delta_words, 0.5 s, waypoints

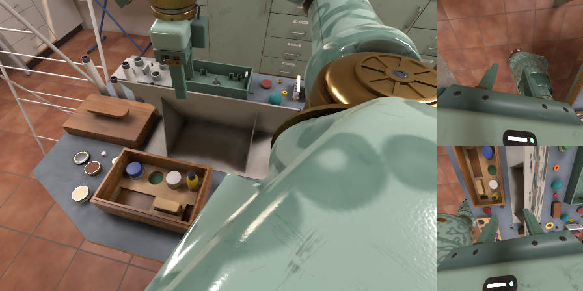R -64 255 333, -1 100 0, 11 1 99, 54. L -374 462 -183, 1 100 -1, 53 0 85, 51. Base. Head -57 54. Camera 577, 0 81 58, 100 0 0

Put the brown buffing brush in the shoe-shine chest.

R right 106 down 46 away 120 tipright 1 open 3 L right 0 tipaway 0 B500500500 E501500
